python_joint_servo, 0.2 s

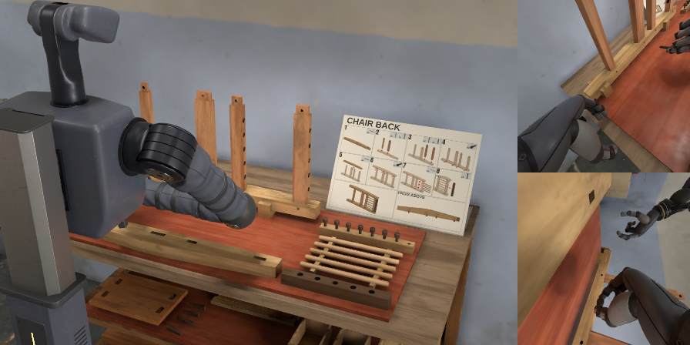R joints 43 12 -91 106 -22 -70 11, 471 99 93, 82 -21 -53, 28 96 5, 3, tips 16 33 124, 16 58 126, 7 45 63, -10 42 56, -22 41 51. L joints 75 79 -102 94 115 -33 -26, 487 390 94, -12 -18 -98, -90 44 2, 55, tips 15 -12 125, 23 -81 126, 6 -82 126, -10 -41 66, -21 -39 60. Torso joints 686. Base. Camera -985 -917 1000, 82 38 -43, 41 -91 -1
right.servo_j([0.747, 0.207, -1.584, 1.843, -0.380, -1.219, 0.195])
right.gripper.move(0.003)
right.move_thumb(0.016, 0.033, 0.124)
right.move_index(0.016, 0.058, 0.126)
right.move_middle(0.007, 0.045, 0.063)
right.move_ring(-0.010, 0.042, 0.056)
right.move_little(-0.022, 0.041, 0.051)
left.servo_j([1.313, 1.373, -1.775, 1.635, 2.000, -0.579, -0.455])
left.gripper.move(0.055)
left.move_thumb(0.015, -0.012, 0.125)
left.move_index(0.023, -0.081, 0.126)
left.move_middle(0.006, -0.082, 0.126)
left.move_ring(-0.010, -0.041, 0.066)
left.move_little(-0.021, -0.039, 0.060)
torso.move(0.686)
base.move(0.000, 0.000, 0.000)

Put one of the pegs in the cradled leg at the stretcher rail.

right.servo_j([0.806, 0.088, -1.627, 1.727, -0.295, -1.162, 0.083])
right.gripper.move(0.000)
right.move_thumb(0.016, 0.045, 0.120)
right.move_index(0.018, 0.045, 0.122)
right.move_ring(-0.010, 0.042, 0.057)
right.move_little(-0.021, 0.041, 0.051)
left.servo_j([1.270, 1.384, -1.752, 1.586, 2.142, -0.580, -0.583])
left.gripper.move(0.054)
left.move_middle(0.006, -0.081, 0.126)
torso.move(0.687)
base.move(0.000, 0.000, 0.001)
